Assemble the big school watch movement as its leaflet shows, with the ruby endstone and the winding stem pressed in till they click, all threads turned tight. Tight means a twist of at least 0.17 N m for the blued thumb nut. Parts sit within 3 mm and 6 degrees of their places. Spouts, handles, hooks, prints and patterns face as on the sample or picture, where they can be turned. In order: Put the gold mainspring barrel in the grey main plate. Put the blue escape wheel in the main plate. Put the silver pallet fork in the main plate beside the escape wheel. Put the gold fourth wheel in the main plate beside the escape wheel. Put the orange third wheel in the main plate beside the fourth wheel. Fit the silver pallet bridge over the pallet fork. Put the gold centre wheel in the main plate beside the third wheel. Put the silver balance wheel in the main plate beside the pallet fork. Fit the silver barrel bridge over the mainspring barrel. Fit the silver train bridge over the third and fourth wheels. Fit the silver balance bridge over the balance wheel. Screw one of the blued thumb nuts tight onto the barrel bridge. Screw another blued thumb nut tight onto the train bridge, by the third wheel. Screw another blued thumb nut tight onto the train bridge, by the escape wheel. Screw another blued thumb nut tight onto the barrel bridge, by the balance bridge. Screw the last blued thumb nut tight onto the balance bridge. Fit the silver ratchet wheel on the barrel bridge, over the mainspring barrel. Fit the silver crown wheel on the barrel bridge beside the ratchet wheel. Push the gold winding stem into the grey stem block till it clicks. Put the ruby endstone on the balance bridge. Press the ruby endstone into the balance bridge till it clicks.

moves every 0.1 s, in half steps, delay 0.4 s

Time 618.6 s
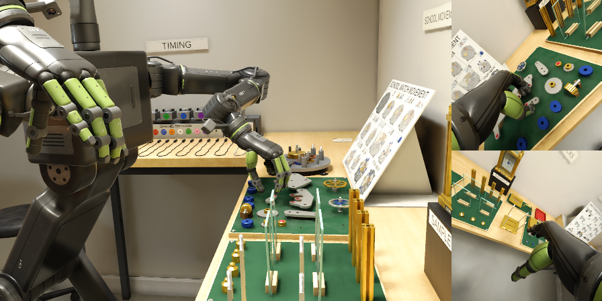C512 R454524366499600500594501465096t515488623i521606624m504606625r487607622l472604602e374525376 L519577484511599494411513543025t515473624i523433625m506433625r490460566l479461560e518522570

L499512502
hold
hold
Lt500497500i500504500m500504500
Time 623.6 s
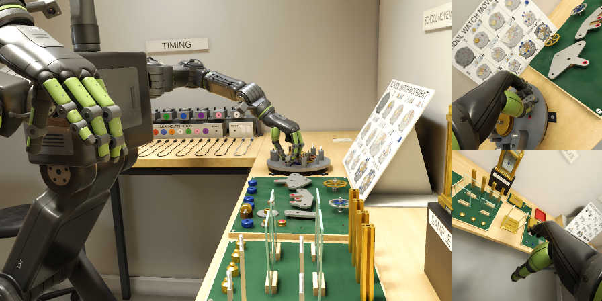C512 R454524366499600500594501465096t515488623i521606624m504606625r487607622l472604602e374525375 L542577557511599497413512547012t516468624i524440625m506441625r490457556l478458551e466514626

hold
L501498498
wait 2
L500500500
hold
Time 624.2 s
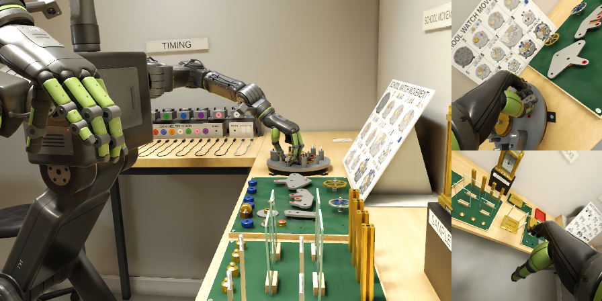C512 R454524366499600500594501465096t515488623i521606624m504606625r487607622l472604602e374525375 L542577556511599497413512547012t516468624i524440625m506441625r490457556l478458551e467514626

hold
L500502500500502500500
L502508501499504502500
L502510501
L500508500
hold
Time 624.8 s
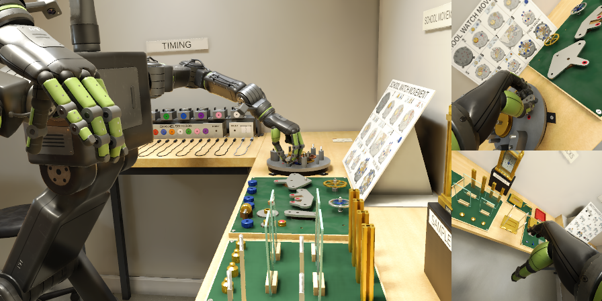C512 R454524366499600500594501465096t515488623i521606624m504606625r487607622l472604602e374525375 L542578556512599497413512548012t516468624i524440625m506441625r490457556l478458551e467514626

hold
hold
L500502500
L500504500
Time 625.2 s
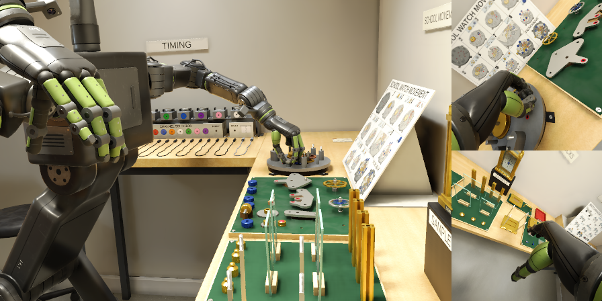C512 R454524366499600500594501465096t515488623i521606624m504606625r487607622l472604602e374525375 L542579556511599496413511549012t516468624i524440625m506441625r490457556l478458551e467514626

hold
hold
Lt501490497i498506498m500504498
Lt500497499i499502499m500501499
Lt500501500i500499500m500499500
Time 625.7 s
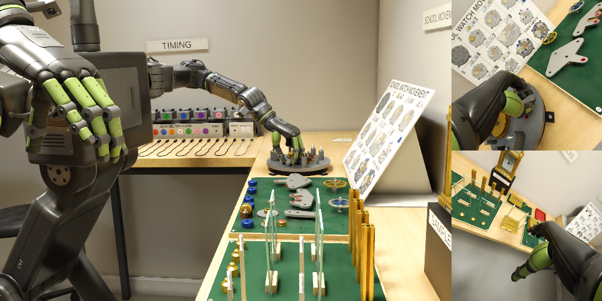C512 R453524366499600500594501465096t515488623i521606624m504606625r487607622l472604602e374525375 L542580556511599496413511549012t516468624i524440625m506441625r490457556l478458551e468514626

Lt500502500i501498500m500498500
Lm500498500
Li500499500
L500498500
L500488500
L500472500
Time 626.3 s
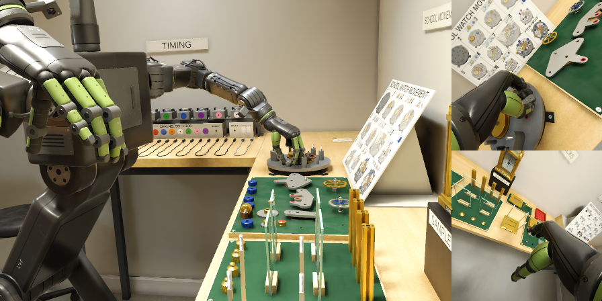C512 R453524366499600500594501465096t515488623i521606624m504606625r487607622l472604602e374525375 L542580556511599496413511549015t516470624i524439625m506440625r490457556l478458551e468514626

L499450502
L499436502t500499500i500499500m500498500r500501502l500501501e485502506
L500446500i500498500r500502506l501502505e489504504
L500464500t499500500r500501504l500501503e496502502
L500482500r500503504l501502505e496500499
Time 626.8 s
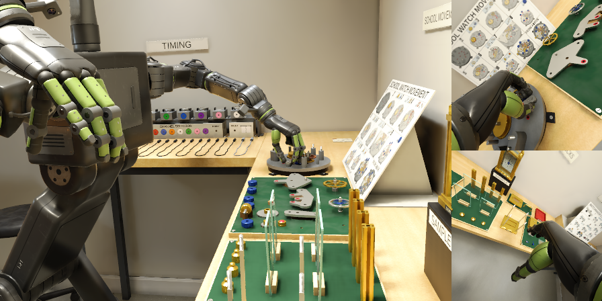C512 R454524366499600500594501465096t515488623i521606624m504606625r487607622l472604602e374525375 L542578556511599496413511549017t516470624i524438625m506438625r490457556l478458551e467514626

Lr500502504l500500503e497500500
hold
Ll500500502
Lr500500501
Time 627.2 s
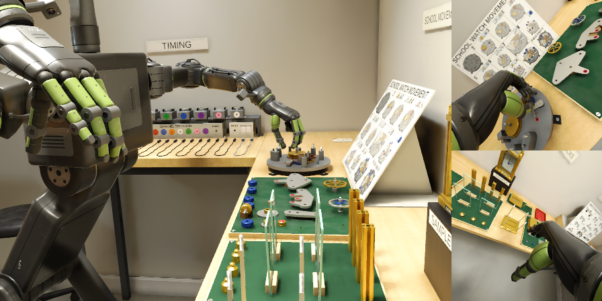C512 R453524366499600500594501465096t515488623i521606624m504606625r487607622l472604602e374525375 L542566556511599496413512548018t515470624i524436625m506437625r490458561l478459555e465515627

Lt500505502i500494502m500503498
L500498500t500517503i498480503m499514486
Lt500531501i496468501m499520468r500499501l501500501
Lt501535498i493467497m500513460
Lt501526496i494478495m501505466
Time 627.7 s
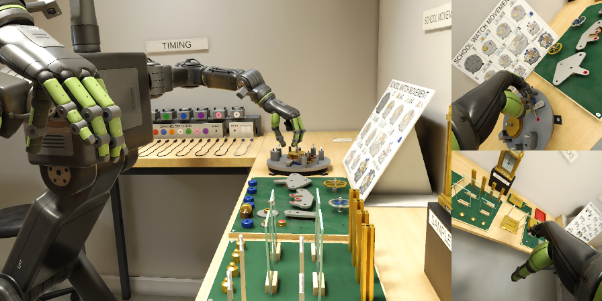C512 R454524366499600500594501465096t515488623i521606624m504606625r487607622l472604602e374525375 L542566556511599496413511548019t515470624i524436625m506437625r490461564l478460558e465515627

Li495490497m501500483l500501500
Lm500501492
hold
hold
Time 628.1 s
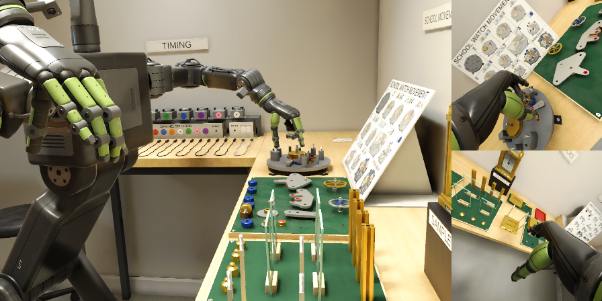C512 R454524366499600500594501465096t515488623i521606624m504606625r487607622l472604602e374525375 L542566556511599496413511548061t515504625i519400626m505456587r490460566l479460559e465515627

hold
L507498485500498500500t500490502i500510502
L515498466500494500500t500484500i500517498
L526498439500490503500t500484498i500516497
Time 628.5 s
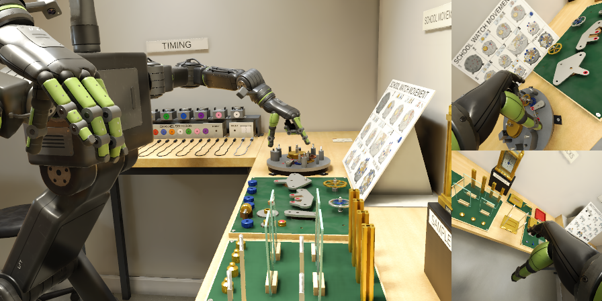C512 R453524366499600500594501465096t515488623i521606624m504606625r487607622l472604602e374525375 L542566556511599496413511548071t516512623i515395624m506457574r490460566l479461559e465515627

L533498418500486503500t499488493i500513489
L539500408500482503500t500488486i501512485e606494442
L540502403500482503500t500490485i501510487e606490429
L540504403500482503500t501489489i501509493e602492418
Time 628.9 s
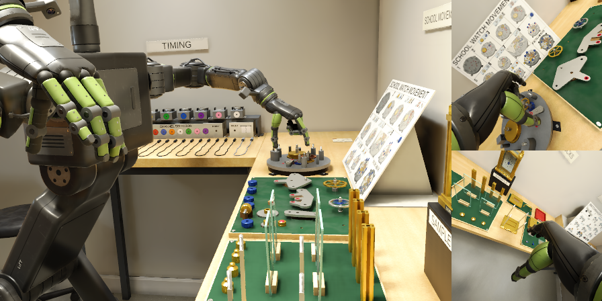C512 R453524366499600500594501465096t515488623i521606624m504606625r487607622l472604602e374525375 L544566551511599496412511546052t516500624i515409624m506457574r490460566l479461559e469515626

L537510407500484503500t501489495i501509498e592500412
L536516408502484501500t501490498i501512500e578504406
L536520408500484500500t501491499i500505500e572504401
L533524418499484502500t501494500i501505500
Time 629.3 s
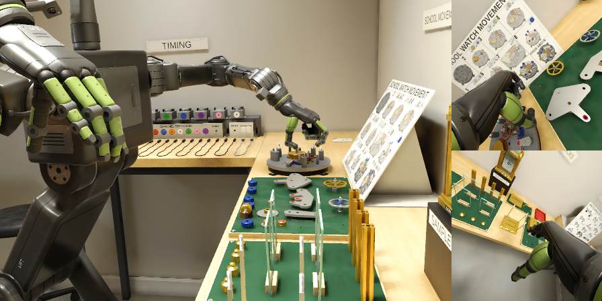C512 R454524366499600500594501465096t515488623i521606624m504606625r487607622l472604602e374524376 L553566531508600497406509534029t516485609i516424608m506457574r490460566l479461559e491513613

L526526433499488502500t501496500
L513526462500494500500t499504500i500502499
L504522488t500502499i501505498m500500499r500500499l500499499
L499514502t500498500i500501500m500499500r500500501l500499500
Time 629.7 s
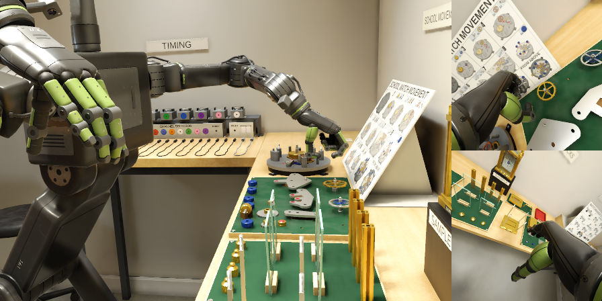C512 R454524366499600500594501465096t515488623i521606624m504606625r487607622l472604602e374525375 L561571510507600499403507523012t517473606i517434608m506457574r490460566l479461559e509514593

Lt501497501r500500501l500500501
L499498502500500500500t500499500r500500501
Lt500498499i500503499r500500499l500500499
L500498503t500499500i499500500m500500501r500500499l501500500
